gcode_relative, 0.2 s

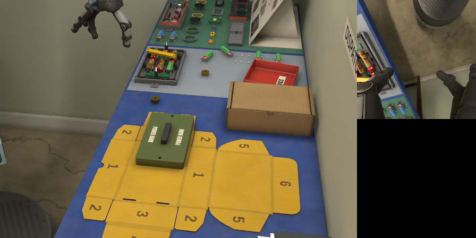R 592 141 905, 1 -1 -100, -58 81 -1, 109, tips 0 -71 176, 30 125 157, 0 62 178, -30 125 157. Base. Camera 179 -1348 1610, 34 75 -57, 91 -41 0

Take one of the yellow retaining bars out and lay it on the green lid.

G91 G1 X-25.5 Y26.0 Z-25.8 A0.1 B-0.1 C-8.8 S92.8
M100 (thumb) 0.0 4.4 0.1
M100 (middle) 0.0 -7.0 0.0
